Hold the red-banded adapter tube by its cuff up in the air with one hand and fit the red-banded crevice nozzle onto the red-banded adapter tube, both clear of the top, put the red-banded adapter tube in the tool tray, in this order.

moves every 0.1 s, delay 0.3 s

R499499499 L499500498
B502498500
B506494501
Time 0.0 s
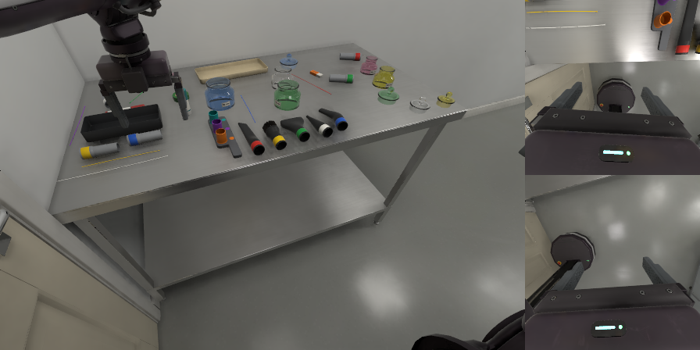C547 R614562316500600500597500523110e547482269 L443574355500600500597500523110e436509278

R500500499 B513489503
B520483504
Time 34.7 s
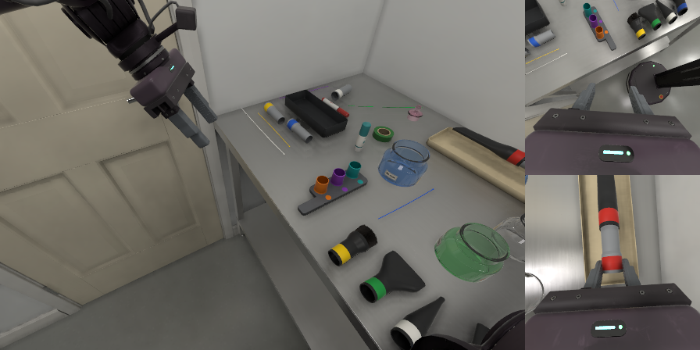C547 R677611345486586549585485550035e618534271 L475567336549587496493500400062e404514269

R499503498
R499508498
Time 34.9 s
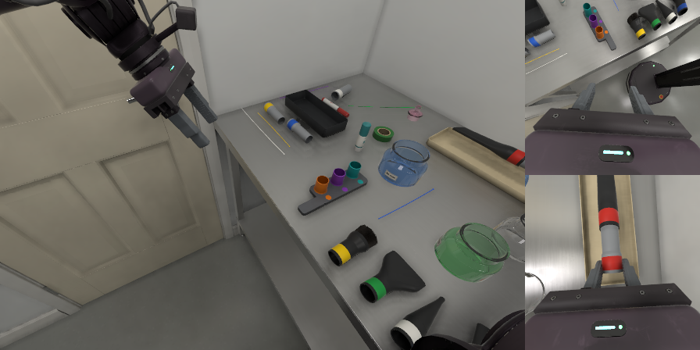C547 R677611345486586549585485550035e618534271 L475567336549587496493500400062e404514269

R499514498
R499518498
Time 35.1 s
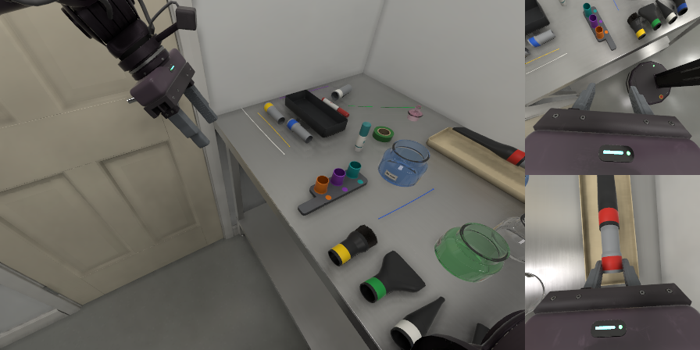C547 R677611345486586549585485550035e618534271 L475567336549587496493500400062e404514269

R498517498501500500500
R498513498
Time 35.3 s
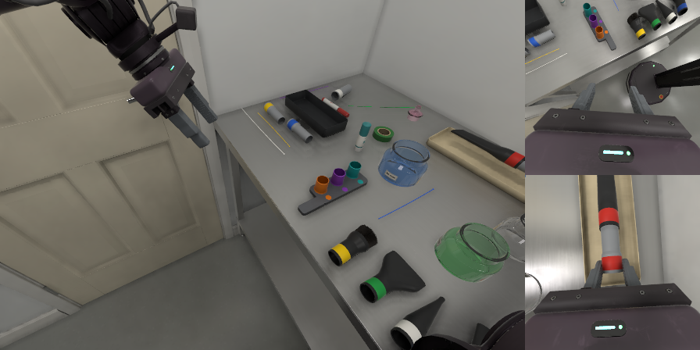C547 R677613345486586549585485551035e619535271 L475567336549587496493500400062e404514269

R498507498
R499503498
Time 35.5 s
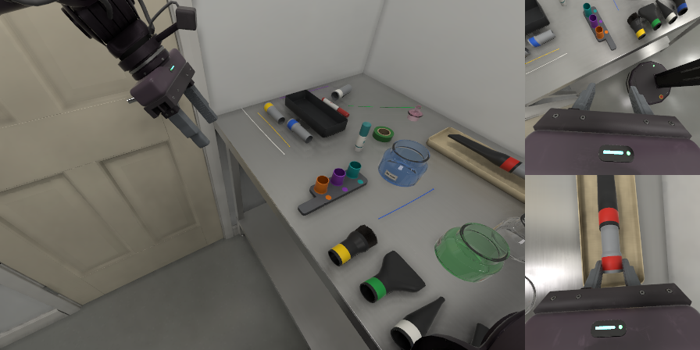C547 R677617345486586549585485551035e619537271 L475567336549587496493500400062e404514269

hold
hold
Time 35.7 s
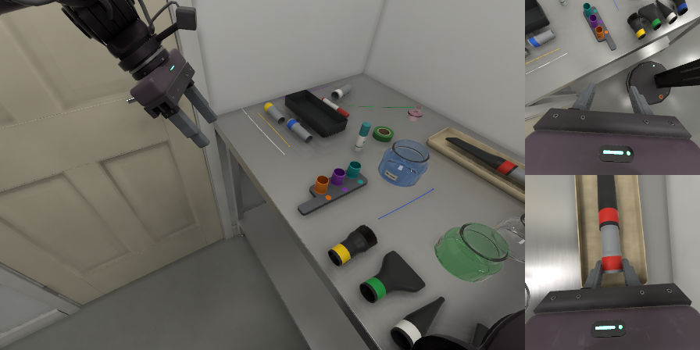C547 R677621344486586550585485550035e619539271 L475567336549587496493500400062e404514269

R498498498
hold
